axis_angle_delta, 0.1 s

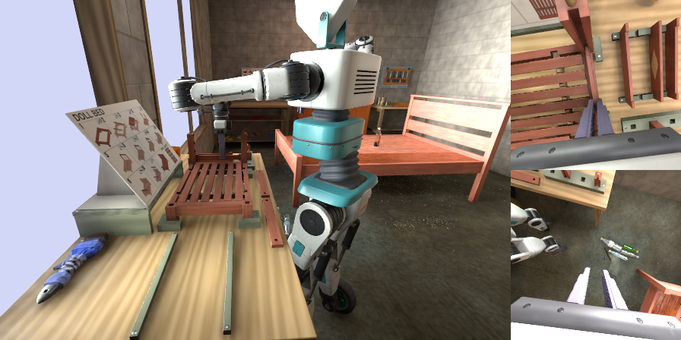R 420 -380 254, 0 0 -100, 80 -60 0, 30. L 438 200 101, 0 0 -100, 74 -67 1, 7. Base. Camera -372 832 425, 64 -67 -36, -72 -69 1

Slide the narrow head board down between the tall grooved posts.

right position: 0.0 0.0 0.0
left position: 0.0 0.0 -0.9; rotation: -0.21 -0.98 0.00 0.1; gripper: 0.0
base: 0.0 0.0 0.0
